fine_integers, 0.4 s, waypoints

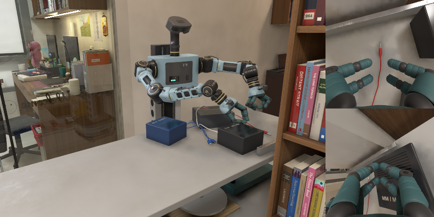R 694 42 138, 50 56 -66, -4 -74 -67, 0, tips 19 -9 131, 19 7 131, -19 8 131, -19 -8 131. L 577 262 118, 43 2 -90, -6 -100 -5, 26, tips 19 21 109, 19 -21 109, -19 -21 109, -19 21 109. Base. Camera 1574 -765 559, -87 39 -30, 41 91 -2
69433,4166,13801,-23521,2930,-6129,0,1856,-864,13140,1857,719,13061,-1857,818,13074,-1857,-800,13084,57713,26246,11794,-30244,1062,-6860,2629,1855,2126,10894,1857,-2123,10934,-1857,-2084,10907,-1857,2120,10906,0,0,0

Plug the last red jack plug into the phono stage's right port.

69480,4135,13773,-23519,2928,-6126,0,1857,-771,13050,1857,782,13114,-1857,779,13041,-1857,-765,13065,59974,26329,1701,-31396,1018,-103,2626,1855,2189,10931,1857,-2183,10897,-1857,-2092,10897,-1857,2206,10918,-3,5,0
